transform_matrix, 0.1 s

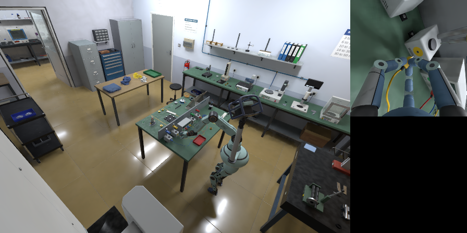R 634 181 56, 74 -1 -67, 33 -87 37, 7, tips 0 -13 145, 6 4 144, -12 8 146. Base. Camera -149 1499 1551, 45 -66 -61, -80 -59 5
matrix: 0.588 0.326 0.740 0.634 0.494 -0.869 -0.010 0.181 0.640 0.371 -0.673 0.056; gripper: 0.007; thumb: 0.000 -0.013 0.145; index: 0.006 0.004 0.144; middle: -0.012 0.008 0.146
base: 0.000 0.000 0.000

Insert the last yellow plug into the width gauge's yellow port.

matrix: 0.587 0.326 0.741 0.635 0.495 -0.869 -0.009 0.180 0.640 0.372 -0.672 0.056; gripper: 0.000; thumb: 0.000 -0.007 0.142; index: 0.004 0.002 0.142; middle: -0.006 0.000 0.142
